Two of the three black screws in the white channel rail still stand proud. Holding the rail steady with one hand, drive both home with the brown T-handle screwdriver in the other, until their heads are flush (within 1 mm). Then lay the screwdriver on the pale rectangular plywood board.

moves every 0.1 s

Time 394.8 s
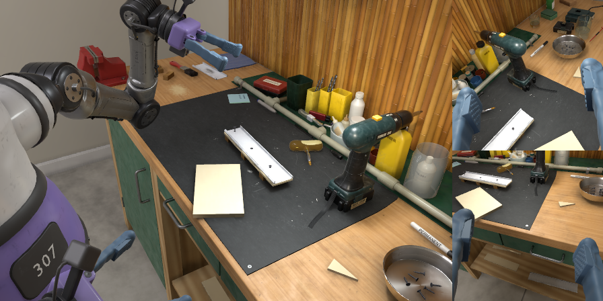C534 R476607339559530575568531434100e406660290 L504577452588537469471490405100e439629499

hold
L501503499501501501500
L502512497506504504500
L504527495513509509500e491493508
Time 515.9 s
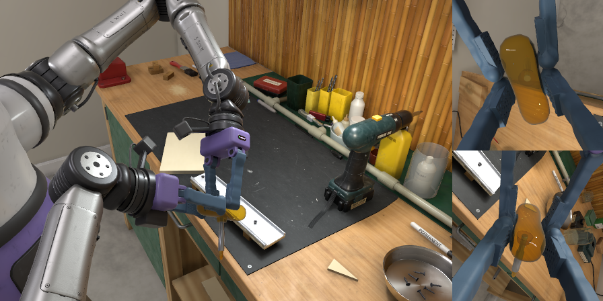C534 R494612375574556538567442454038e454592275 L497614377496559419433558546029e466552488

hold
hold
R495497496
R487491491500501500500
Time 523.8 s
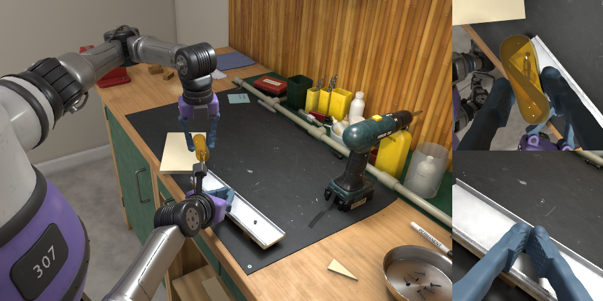C534 R501655436545536581588499452000e447631317 L484634455501600502598499518029e432592514

R500510499 L501504500499493500500
R500511499 L501506501499487500500
R500512500 L501508501499490500500
R500513499 L501508501
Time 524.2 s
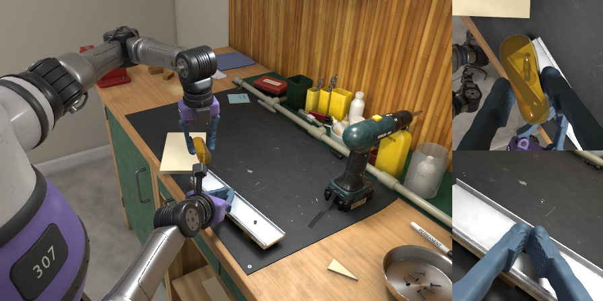C534 R501655436545536582588499452000e447631317 L484636455501600501595499530029e432593514

hold
L501506501500500500500
R500514500
hold
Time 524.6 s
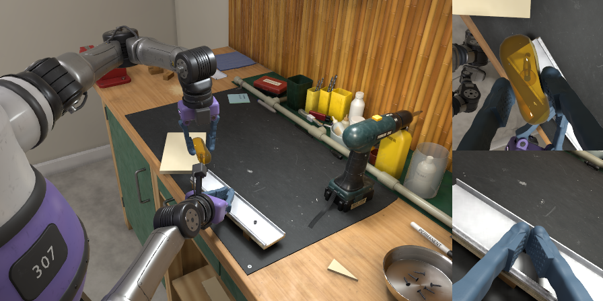C534 R501655436545536582588499452000e447632317 L484636455501600501595498531029e432593514

L502505501
L502502501
L502499501
hold
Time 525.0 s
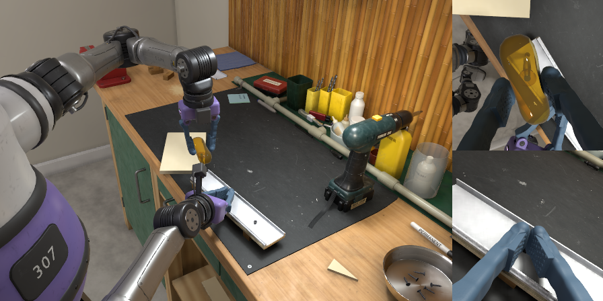C534 R501655436545536582588499452000e447632317 L485636455501600501595498531029e432592514

L502500502
R500513499 L502503502
L502505501
L501504500
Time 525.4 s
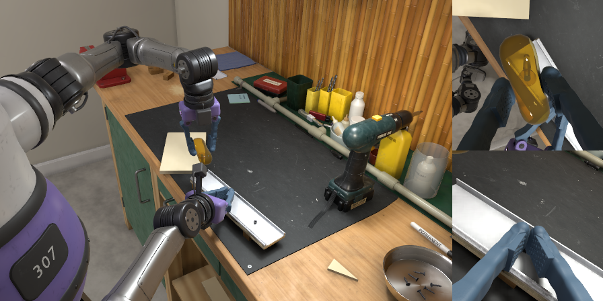C534 R501655436545536582588499452000e447632317 L485637455501600501595499531029e432593514

hold
hold
L501504501499503500500
L500506500499509500500
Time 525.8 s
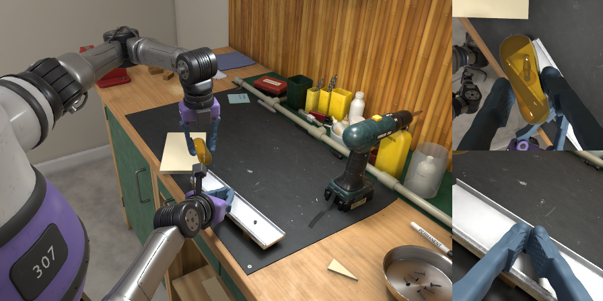C534 R501655436545536582588499452000e447632317 L485637455501600501596498527029e432593514

L500506500499528500500
R500514499 L500506500500547501500
L500506501500555501500
L499506501499557501500e495502501
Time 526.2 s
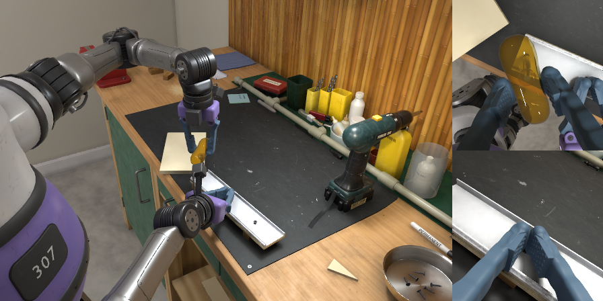C534 R501655436545536582588499452000e447632317 L484637455502600501592499462029e431593514

L499506501499558500500e494502501
L500506501500558500500e496501501
L500506501500558501500
L500506501500558501500
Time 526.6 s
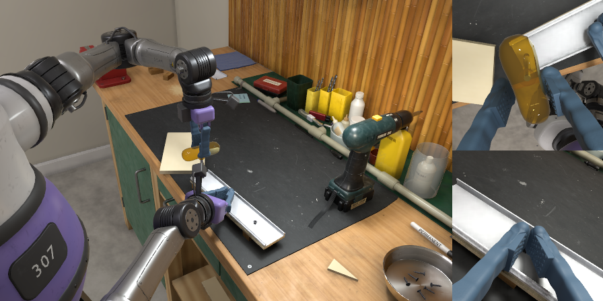C534 R501655436545536582588499452000e446631317 L484637455501600500532499405029e430593514

L500506501499558500500
L501506501499558501500
L501506500500558501500
L501506500500558500500e500498500
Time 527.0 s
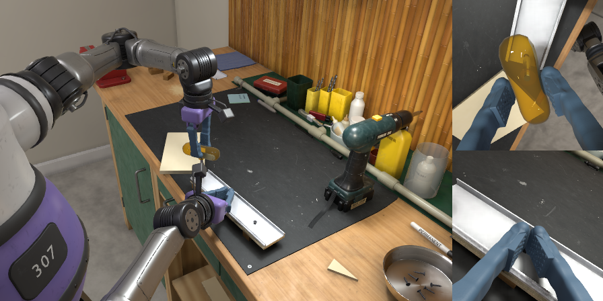C534 R501655436545536582588499452000e446631317 L484637455501600500450500413030e430594514

L501506501499558501500e499497501
L501506501499558501500
L501506501499558501500
L501506501500558501500
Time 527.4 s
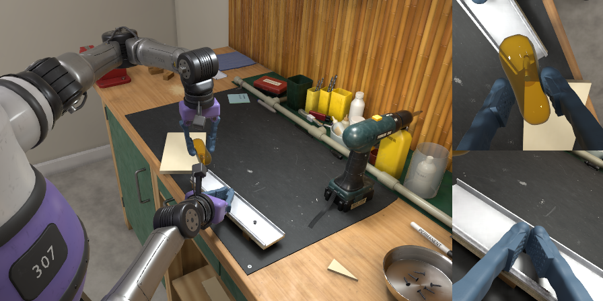C534 R501655436545536582588499452000e447632317 L484637456499600499402499481030e431593514

L501507500500558500500
L501507500499558500500
L501507500499558500500
L501507500499558501500
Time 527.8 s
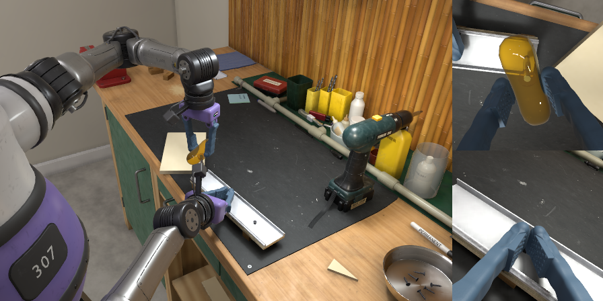C534 R501655436545536582588499452000e447632317 L484637455499600501421499561030e432593514

L502507500499558500500
L501507500499558500500
L501507499499558500500
L501507499499558501500
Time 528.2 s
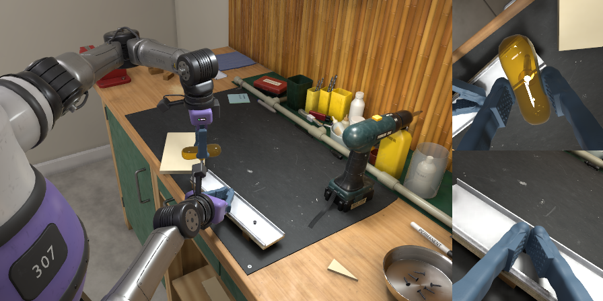C534 R501655436545536582588499452000e446632317 L485638455500600502494498600030e432593514

L500507499499558501500
L500507500499554501500
L500507500499535501500
hold
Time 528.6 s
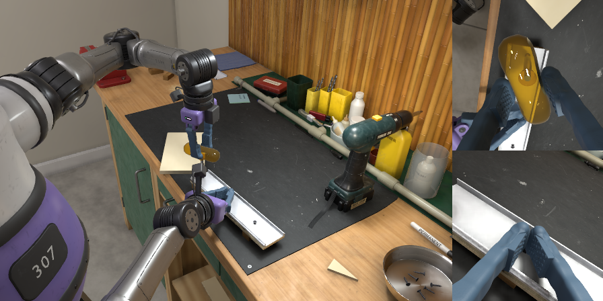C534 R501655436545536582588499452000e446632317 L485638455501600502552498586030e432594514

hold
hold
hold
hold
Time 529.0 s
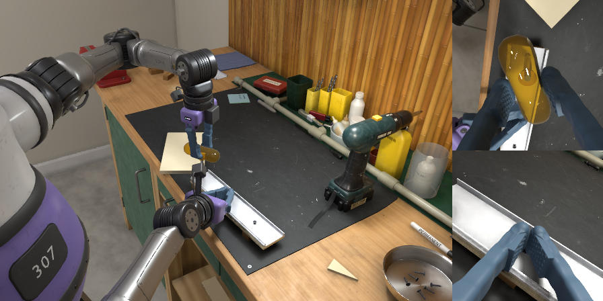C534 R501655436545536582588499452000e446632317 L485638455501600502552498585030e432594514

hold
L499507501499498501500
L499506501498495501500e494501502
L499503501498496501500
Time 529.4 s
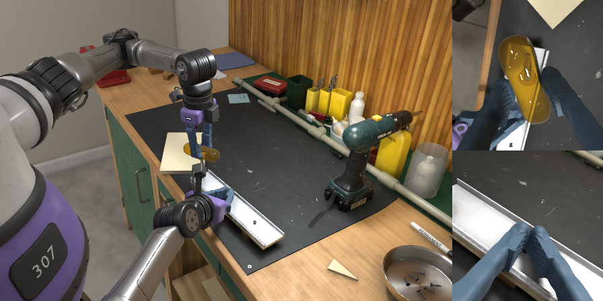C534 R501655436545536582588499452000e446632317 L485638455502600501548499588030e431594514

L500501501
L500498501
L500496500
L503497497
